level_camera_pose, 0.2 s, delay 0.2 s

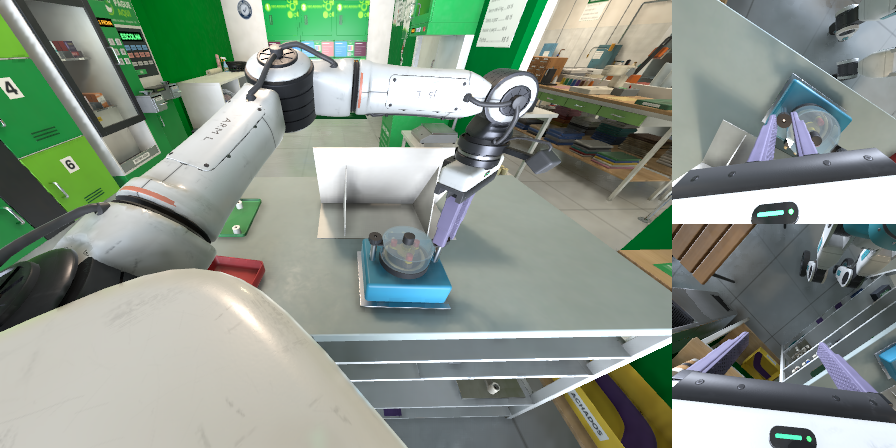R 466 184 -114, 0 100 0, -67 0 74, 128. L 229 315 352, 0 100 0, -77 0 -64, 27. Base. Head 48 39. Camera 1323, 0 63 78, 100 0 0
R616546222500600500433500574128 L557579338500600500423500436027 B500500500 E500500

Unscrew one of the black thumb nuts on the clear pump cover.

L557580338500600500497500400017
